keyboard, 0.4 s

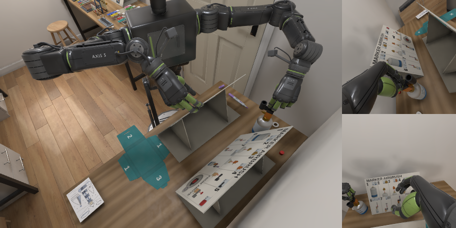R 36 443 383, 62 77 14, 23 0 -97, 40, tips 15 19 124, 24 74 125, 6 74 125, -10 40 66, -21 39 60. L 360 613 469, 0 100 1, 56 0 83, 0, tips 15 -43 123, 24 -51 125, 6 -51 123, -10 -42 57, -22 -41 52. Base. Camera 825, -7 80 60, 100 9 0

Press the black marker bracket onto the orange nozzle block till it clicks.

R> x1 L> r6 thumb -1 2 1 index 0 -1 1 ring 0 0 2 little 0 1 1
